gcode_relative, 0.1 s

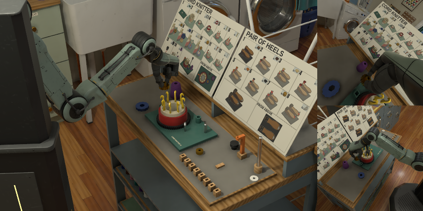R 477 -427 145, 1 0 -100, 77 -64 1, 6, tips 19 38 148, 21 73 150, 8 53 78, -14 50 70. Base. Camera -1246 -460 1202, 83 3 -56, 0 -100 -5

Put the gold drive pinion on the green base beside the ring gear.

G91 G1 X-22.3 Y-9.7 Z16.3 A-0.1 B-0.1 C1.1 S0.0
M100 (middle) 0.1 1.1 -1.3
